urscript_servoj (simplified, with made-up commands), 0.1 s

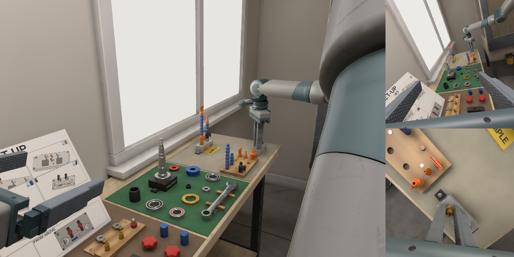R joints 41 39 -28 56 47 -88 -55, 650 -541 46, -1 0 -100, 78 -62 0, 18. L joints -13 41 34 110 -63 80 -74, 453 396 329, 46 -86 -22, -89 -42 -19, 128. Torso joints 918. Base. Camera 37 539 525, 65 -69 -31, -73 -68 -1
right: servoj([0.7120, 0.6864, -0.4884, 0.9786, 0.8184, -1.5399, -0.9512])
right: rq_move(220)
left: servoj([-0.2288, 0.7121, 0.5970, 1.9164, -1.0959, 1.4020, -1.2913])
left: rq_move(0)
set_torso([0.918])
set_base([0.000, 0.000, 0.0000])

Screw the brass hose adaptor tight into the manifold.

right: servoj([0.6985, 0.6586, -0.4162, 0.9731, 0.7623, -1.5642, -0.3943])
right: rq_move(255)
left: servoj([-0.2287, 0.7115, 0.5964, 1.9147, -1.0960, 1.4026, -1.2930])
set_base([0.000, 0.000, -0.0002])
